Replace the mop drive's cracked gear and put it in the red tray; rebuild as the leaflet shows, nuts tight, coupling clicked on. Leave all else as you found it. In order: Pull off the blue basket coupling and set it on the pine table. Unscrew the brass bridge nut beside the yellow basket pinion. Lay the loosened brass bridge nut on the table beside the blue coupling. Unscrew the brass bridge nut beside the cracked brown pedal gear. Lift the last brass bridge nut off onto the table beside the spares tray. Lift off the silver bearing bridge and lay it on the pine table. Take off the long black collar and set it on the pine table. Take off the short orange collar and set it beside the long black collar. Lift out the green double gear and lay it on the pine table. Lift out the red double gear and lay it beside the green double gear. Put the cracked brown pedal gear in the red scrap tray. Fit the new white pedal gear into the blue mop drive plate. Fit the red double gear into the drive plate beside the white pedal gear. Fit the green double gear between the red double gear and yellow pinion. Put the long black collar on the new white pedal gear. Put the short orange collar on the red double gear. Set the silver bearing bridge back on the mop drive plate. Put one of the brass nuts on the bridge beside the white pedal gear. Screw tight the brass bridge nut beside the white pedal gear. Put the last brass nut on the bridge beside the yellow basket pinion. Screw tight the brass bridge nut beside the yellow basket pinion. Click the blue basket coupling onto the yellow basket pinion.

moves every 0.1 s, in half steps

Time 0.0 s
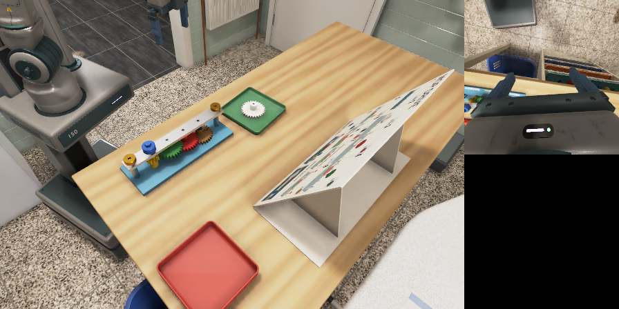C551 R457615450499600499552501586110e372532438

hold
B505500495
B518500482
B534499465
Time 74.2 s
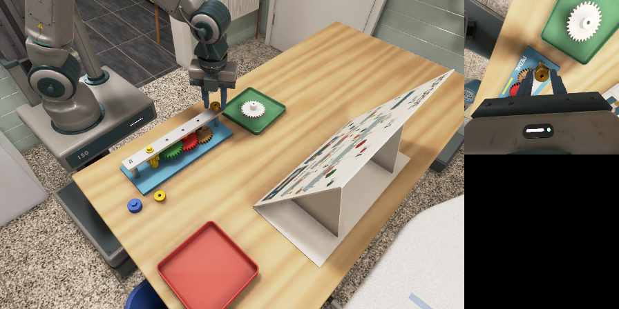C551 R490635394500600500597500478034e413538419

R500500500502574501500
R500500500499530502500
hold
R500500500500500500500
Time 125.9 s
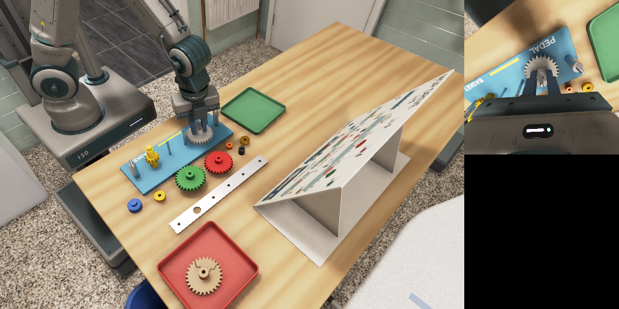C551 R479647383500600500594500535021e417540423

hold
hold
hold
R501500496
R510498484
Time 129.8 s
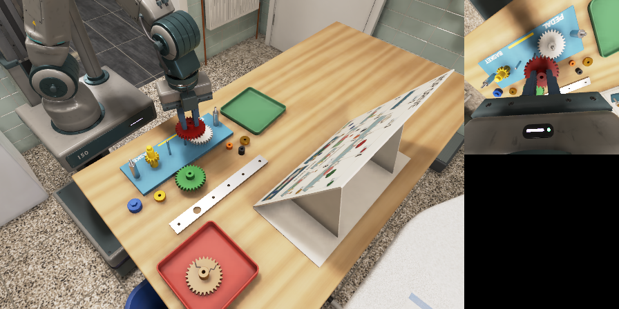C551 R474628372500600500593500537019e407536418

R467502522
R485504512
hold
hold
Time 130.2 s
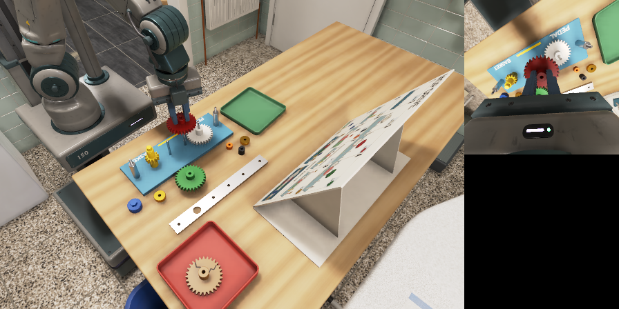C551 R470628375500600500593500536019e401534418

hold
R501510498
R501518498
R501522498
R500518500
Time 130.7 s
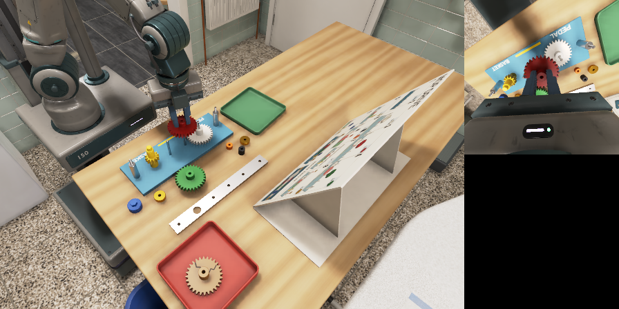C551 R470631374500600500593500537019e403534418

hold
hold
hold
R500524500
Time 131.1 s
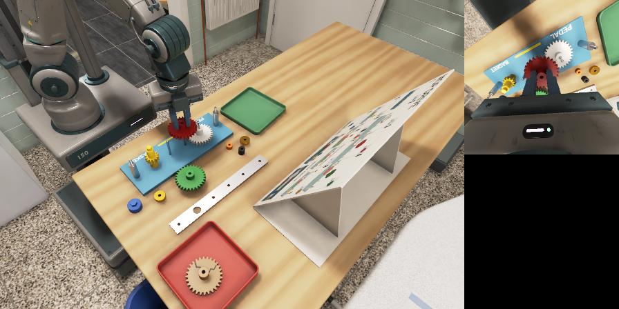C551 R470633374500600500593500537019e404535418

R501548498
R500552500500502500500
R500540500
R500528500
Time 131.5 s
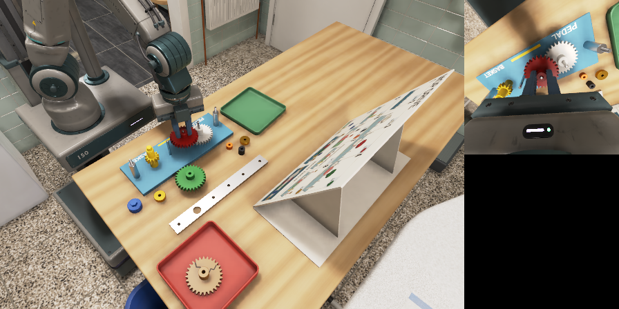C551 R470642374500600500593500536019e409536419

R500524500
R500512500
R500504500
hold
hold
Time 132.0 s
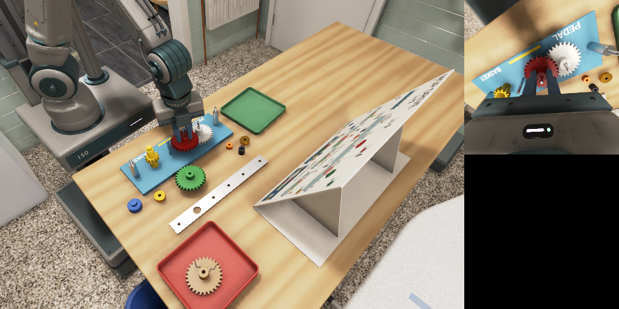C551 R470645374500600500593500536019e411537419

R500502500500500500513
hold
hold
hold
R500492494
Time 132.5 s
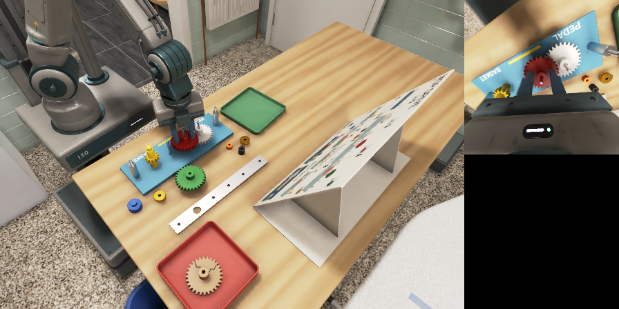C551 R470645374500600500593500536032e411537419

R504478482
R511472457
R516480427e536516487
R520490405
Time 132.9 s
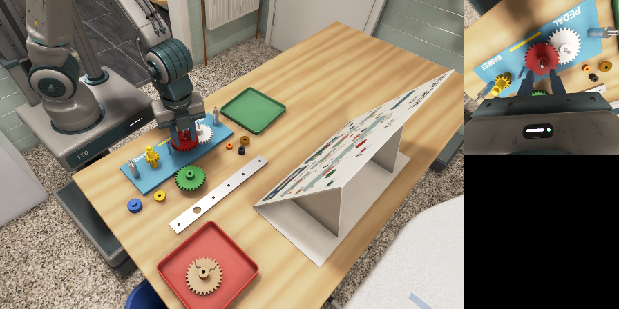C551 R471641366500600500593500536032e414538417

R521492395
R518492405498502499500
R516494423
R511496451
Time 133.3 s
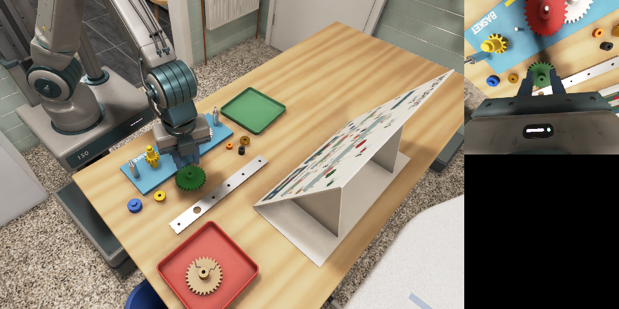C551 R475640349499600500594501535032e424544410

R504498476
hold
hold
hold
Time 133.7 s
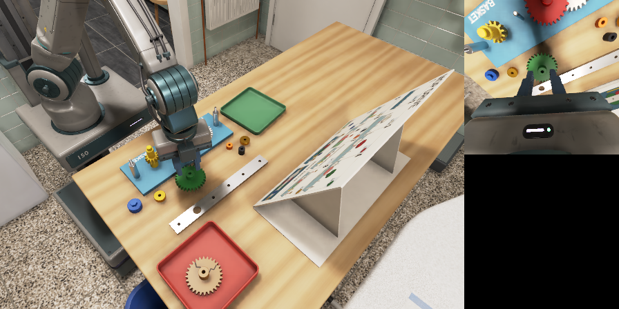C551 R476639344500600500594500535032e426545408

R502514501
R502526501500498500500
R502532501
R500526500
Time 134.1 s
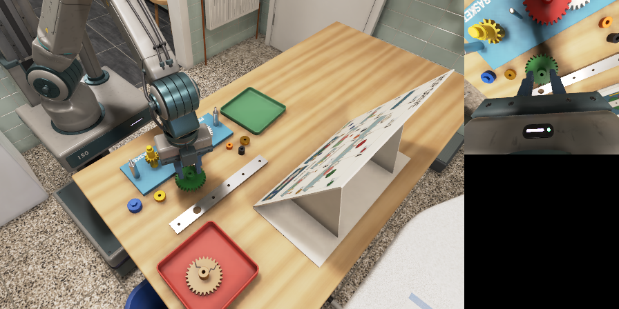C551 R476643345499600500593501536032e428546408

R500514500
hold
R500500500
R500500500
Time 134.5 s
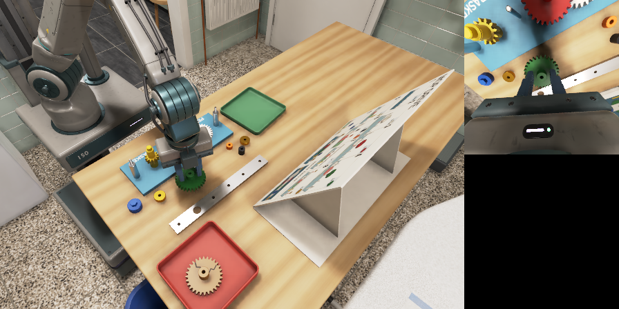C551 R476645345500600500593501536032e428547407

R500500500500500500468
hold
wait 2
R500496500
R497478501
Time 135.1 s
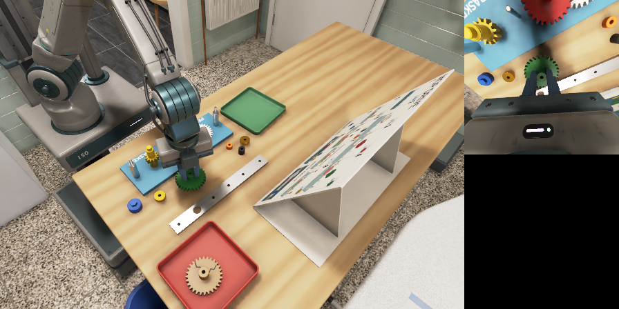C551 R476645345499600500593501536019e428547407

R494456506
R481432525
R465420547
R448426571e400452538
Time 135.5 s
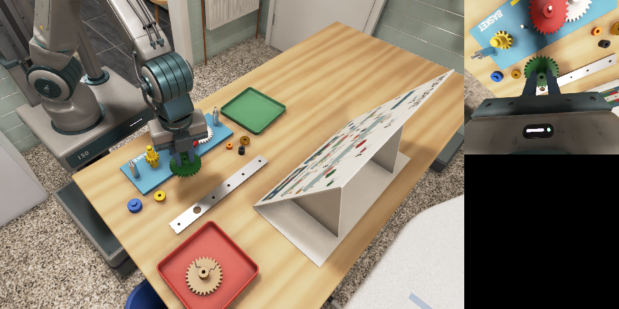C551 R473633349500600500593500536019e418541411

R439446580
R442470575
R454486560
R473496535
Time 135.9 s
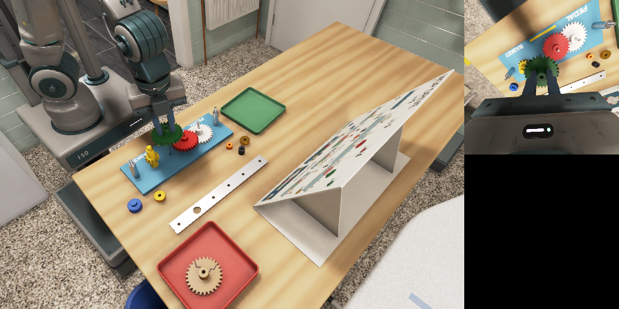C551 R463625363500600499593500536019e397533415

hold
R499500502
R502500501
hold
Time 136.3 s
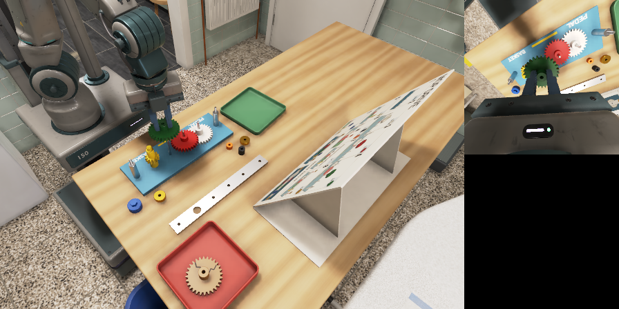C551 R460625366500600500593500536019e394533414

R502510501500498500500
R503520499
R501522498500498500500
R500518500
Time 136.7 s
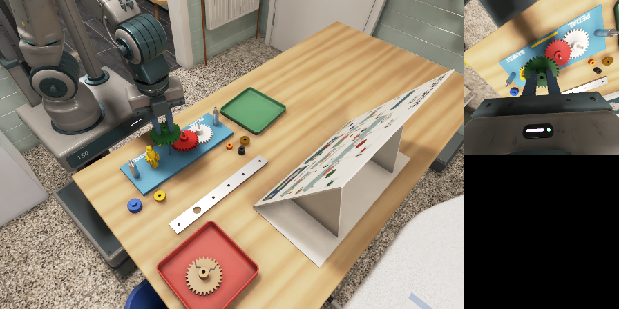C551 R461629366500600500593500537019e397533415

hold
hold
hold
R500524500
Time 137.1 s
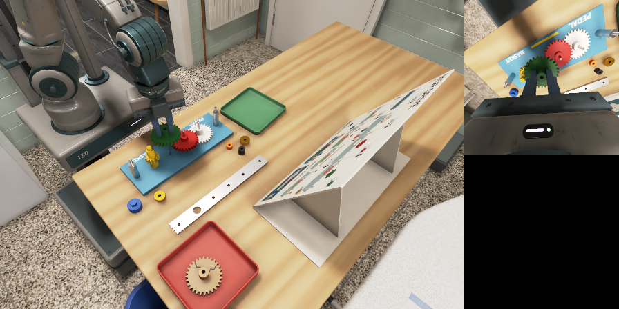C551 R461630366500600500593500537019e397533415

R500548500
R502552501
R500538500
R500528500
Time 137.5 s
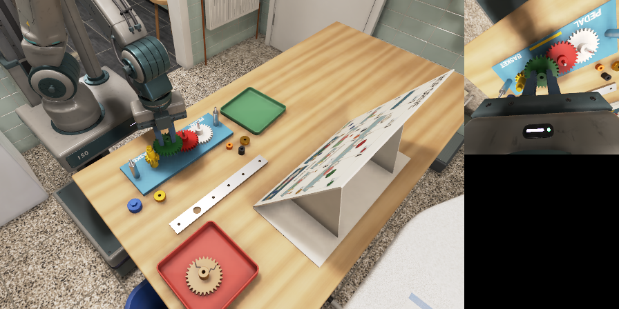C551 R461638366500600500593500537019e403535415

R500524500
R500514500
hold
hold
R500502500500500500513
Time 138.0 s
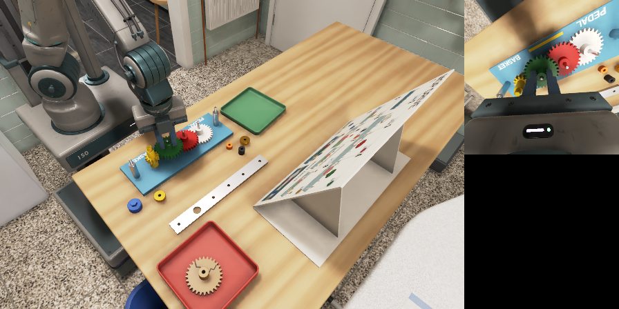C551 R461642366500600500593500537019e405535415

hold
hold
hold
R502488501
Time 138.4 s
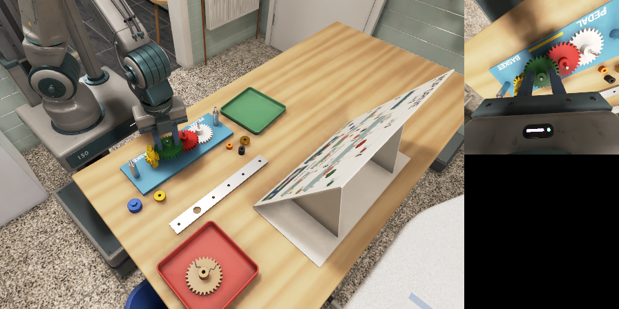C551 R461642366500600500593500537032e405535415

R504468499
R523454501
R554454504
R584474508e562520517
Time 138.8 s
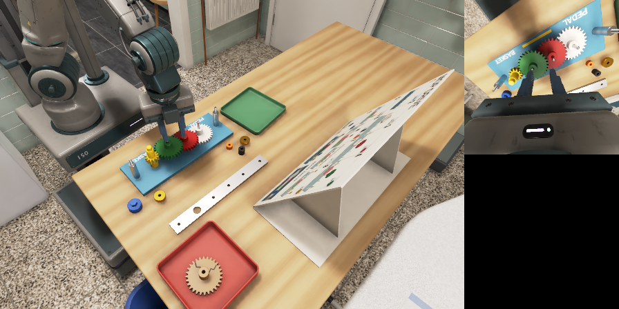C551 R468633366500600500593500537032e404535416

R598502510
R602522512
R602530510501502498500
R602532510
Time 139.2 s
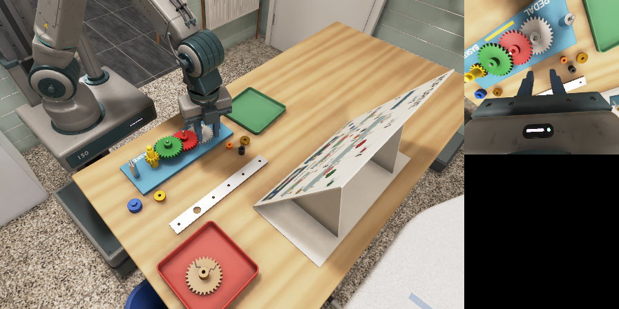C551 R486637368499600500593501537032e423543419

R602532510
R594528509
R576522505500502500500
R550514502
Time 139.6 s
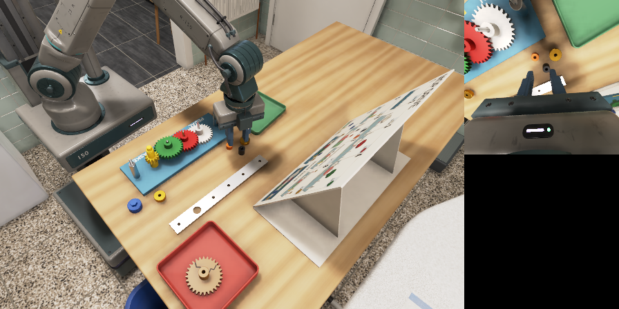C551 R506643370499600500593501536032e438553418

hold
R504502499501500498500
hold
R500500500
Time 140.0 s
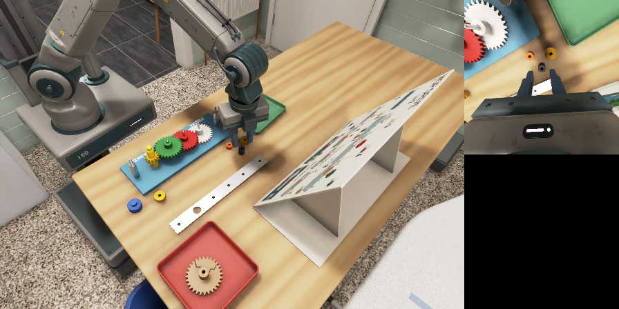C551 R508644370500600500593500536032e440555418

R500512500
R501534503
R501550503
R502552501
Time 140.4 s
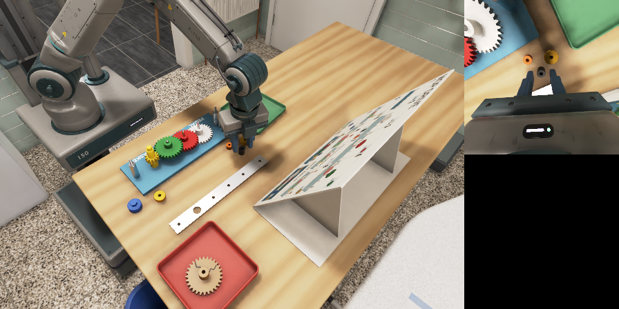C551 R508651371500600500593500536032e442556417

R498536499
hold
R500502500
hold
